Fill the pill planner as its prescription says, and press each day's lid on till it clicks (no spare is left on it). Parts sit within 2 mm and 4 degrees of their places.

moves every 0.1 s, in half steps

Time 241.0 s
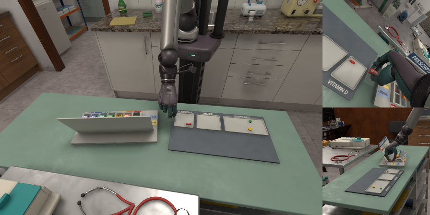C545 R507633377500600500497500400014t515527624i524556626m506556626r490542558l479542552e515505445

R390500541499492499500
R404500529500492500500
R415500520500494500500
R417500512500496500500
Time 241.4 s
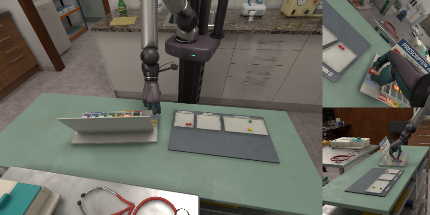C545 R491634382500600500502500400014t515527624i524556626m506556626r490542558l479542552e491508458

R415498505500496500500e338592612
R413494498497496500500t502509498i499495498e359602607
R413494495e392600591
R417496493499498499500e418592571
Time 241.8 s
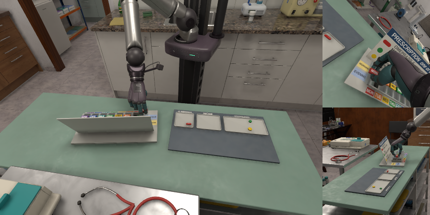C545 R475633381500600500504500400014t515527624i524556626m506556626r490542558l479542552e466524476

R430504494
R447508496500498500500
R470510497
hold
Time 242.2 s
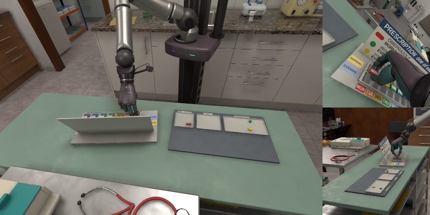C545 R467635381501600500505500400014t515527624i524556626m506556626r490542558l479542552e458535482

R497502500
hold
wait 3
R504498501
R506498500
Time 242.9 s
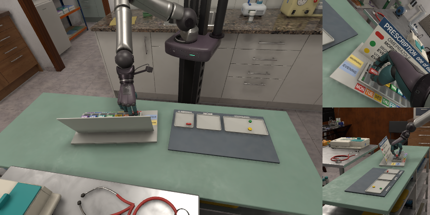C545 R466635380500600500505500400014t515527624i524556626m506556626r490542558l479542552e458536482

hold
hold
hold
R500512503500502500500
R499522501500504500500
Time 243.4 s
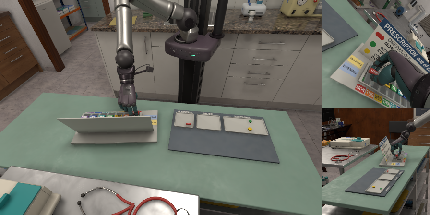C545 R467635380500600500505500400014t515527624i524556626m506556626r490542558l479542552e458535482

R499528501
R500524500499504501500
R501522501
R503518503
